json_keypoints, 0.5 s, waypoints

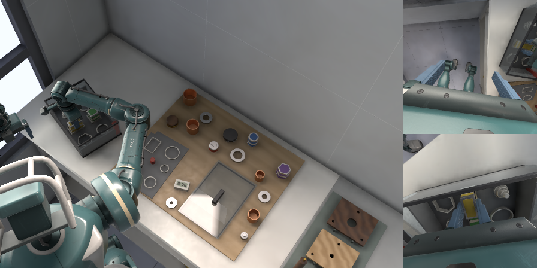R 541 -269 853, 0 0 -100, 100 4 0, 28. L 463 -42 1028, 0 0 -100, 0 -100 0, 110. Base. Camera -497 -93 2386, 40 -31 -86, -58 -81 3
{"right": {"points": [540.7, -268.8, 972.5, 517.0, -270.0, 852.5, 564.7, -268.0, 852.5]}, "left": {"points": [462.9, -41.5, 1148.0, 462.9, -106.6, 1028.0, 462.9, 23.4, 1028.0]}, "base": [0.0, 0.0, 0.000]}

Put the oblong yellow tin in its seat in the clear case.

{"right": {"points": [540.7, -268.9, 967.1, 518.4, -270.0, 847.1, 563.2, -268.1, 847.1]}, "left": {"points": [462.8, -41.5, 1147.9, 462.9, -106.5, 1027.9, 462.9, 23.5, 1027.9]}, "base": [0.0, 0.2, 0.000]}
